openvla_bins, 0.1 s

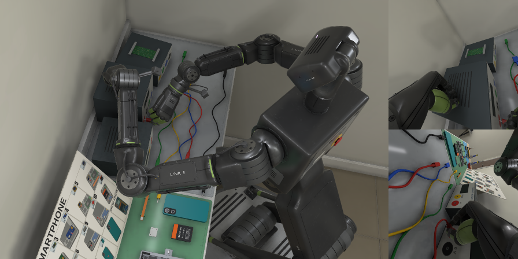R -149 -35 1555, -66 36 66, -12 81 -57, 0, tips 17 36 124, 17 56 126, 6 45 63, -10 43 56, -22 42 51. L -245 -140 1469, -11 48 87, 40 82 -40, 0, tips 15 -38 125, 16 -57 126, 6 -44 75, -10 -40 66, -21 -39 59. Base. Camera 1345, 8 -54 -84

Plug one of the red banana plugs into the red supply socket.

126 127 128 128 128 128 0 128 128 128 128 128 128 128 128 128 128 128 128 128 128 128 128 128 128 128 128 128 3 128 128 128 128 128 128 128 128 128 128 128 128 128 128 128 128 128 128
